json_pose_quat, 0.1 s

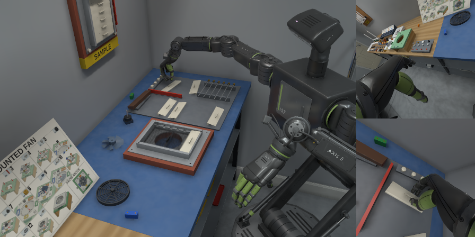R 262 -812 862, -12 18 -98, 52 -82 -22, 13, tips 15 33 124, 24 61 125, 6 61 125, -10 40 66, -21 39 59. L 440 250 1034, 0 0 -100, -100 0 0, 96, tips 15 12 123, 21 -106 124, 4 -106 125, -13 -107 122, -28 -104 102. Base. Camera 885 783 1744, -32 -76 -56, -91 41 -3
{"right": {"position": [0.262, -0.812, 0.862], "rotation": [0.105, -0.954, -0.278, 0.034], "gripper": 0.013, "thumb": [0.015, 0.033, 0.124], "index": [0.024, 0.061, 0.125], "middle": [0.006, 0.061, 0.125], "ring": [-0.010, 0.040, 0.066], "little": [-0.021, 0.039, 0.059]}, "left": {"position": [0.440, 0.250, 1.034], "rotation": [0.000, 0.707, -0.707, -0.001], "gripper": 0.096, "thumb": [0.015, 0.012, 0.123], "index": [0.021, -0.106, 0.124], "middle": [0.004, -0.106, 0.125], "ring": [-0.013, -0.107, 0.122], "little": [-0.028, -0.104, 0.102]}, "base": [0.000, 0.000, 0.000]}

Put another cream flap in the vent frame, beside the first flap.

{"right": {"position": [0.263, -0.812, 0.859], "gripper": 0.014, "ring": [-0.010, 0.040, 0.065]}, "left": {"position": [0.441, 0.250, 1.034]}}
